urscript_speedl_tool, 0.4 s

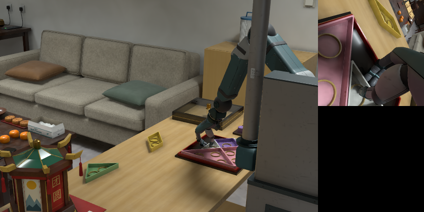R 226 806 1789, 28 95 15, -86 18 49, 13, tips 16 33 124, 21 61 125, 4 61 125. Base. Camera 834, 0 33 94, 100 -1 0

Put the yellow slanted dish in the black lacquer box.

speedl(in_tool([-0.054, 0.036, -0.132, 0.04, 0.02, -0.03]), a=5)
rq_move(219)
set_thumb([-0.003, -0.001, 0.000])
set_index([0.000, 0.000, 0.000])
set_middle([0.000, 0.000, 0.000])
set_base([0.000, 0.000, 0.000])
